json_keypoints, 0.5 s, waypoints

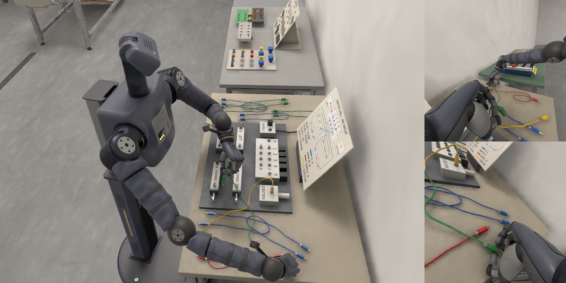R 642 -248 1, -14 11 -98, 61 79 0, 13, tips 17 28 106, 17 67 108, 7 44 74, -10 41 66, -21 39 59. L 375 -13 195, -11 -56 -82, -83 51 -24, 0, tips 17 -41 106, 19 -51 107, 7 -44 66, -10 -42 59, -22 -41 53. Base. Camera 649 -961 1250, -24 71 -66, 96 29 -4
{"right": {"points": [658.3, -260.4, 118.8, 631.6, -260.5, 0.7, 651.5, -234.8, 0.7], "thumb": [17.0, 27.6, 106.4], "index": [17.3, 66.7, 108.1], "middle": [6.6, 43.6, 73.8], "ring": [-9.7, 40.6, 65.6], "little": [-21.0, 39.4, 59.5]}, "left": {"points": [387.3, 54.2, 293.7, 366.4, -7.5, 192.5, 383.0, -17.6, 197.2], "thumb": [17.4, -40.5, 105.8], "index": [19.4, -50.5, 107.0], "middle": [6.7, -44.0, 65.8], "ring": [-10.3, -41.7, 58.7], "little": [-21.9, -41.0, 53.0]}, "base": [0.0, 0.0, 0.000]}

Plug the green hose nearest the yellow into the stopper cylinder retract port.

{"right": {"points": [658.5, -260.1, 114.9, 634.0, -257.9, -3.2, 650.1, -237.0, -3.3], "thumb": [17.5, 32.1, 106.4], "index": [17.8, 61.7, 108.1], "middle": [6.6, 43.6, 73.9], "ring": [-9.8, 40.4, 65.8], "little": [-21.6, 39.5, 59.0]}, "left": {"points": [387.2, 54.1, 293.9, 366.1, -7.5, 192.6, 382.9, -17.8, 197.4], "thumb": [17.6, -43.4, 104.5], "index": [20.0, -47.5, 105.2], "middle": [6.7, -44.1, 66.0], "ring": [-10.3, -41.6, 58.7], "little": [-21.1, -40.9, 52.4]}}
